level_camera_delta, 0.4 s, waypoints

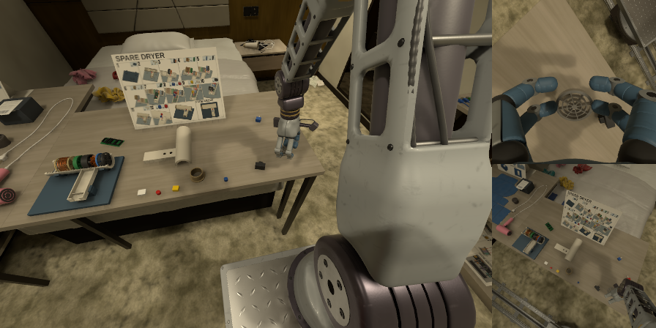R 157 503 464, 12 98 -14, -42 -8 -90, 37, tips 19 -27 130, 18 27 131, -18 31 132, -18 -31 132. Base. Camera 559, 0 78 63, 100 0 0

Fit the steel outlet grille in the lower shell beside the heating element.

R460435500472468470501t500500500i500500500m500488496r500511496 B500500500
